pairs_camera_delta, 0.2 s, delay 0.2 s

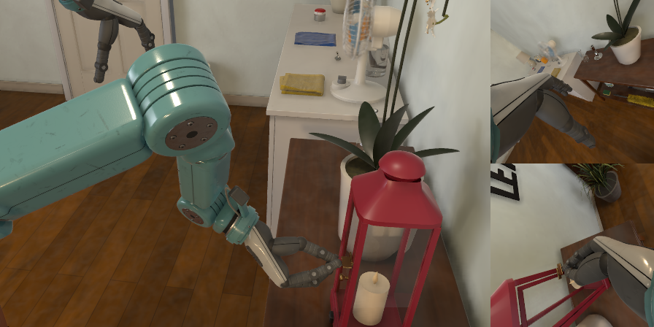R 135 151 738, 100 -4 7, 5 99 -10, 0, tips 16 46 122, 25 52 126, 5 48 123. L -212 -173 840, 0 85 52, -65 39 -65, 96, tips 15 12 123, 21 -106 124, 4 -106 125. Camera 713, 0 -85 -52

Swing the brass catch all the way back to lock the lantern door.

R: position x=-37 y=-2 z=+1 rotation rx=+7.4 ry=-0.3 rz=+0.5 grip=+40 thumb thumb_x=-2 thumb_y=-29 thumb_z=+3 index index_x=+0 index_y=+24 index_z=+0 middle middle_x=+0 middle_y=+28 middle_z=+3 | L: position x=+0 y=+0 z=+0
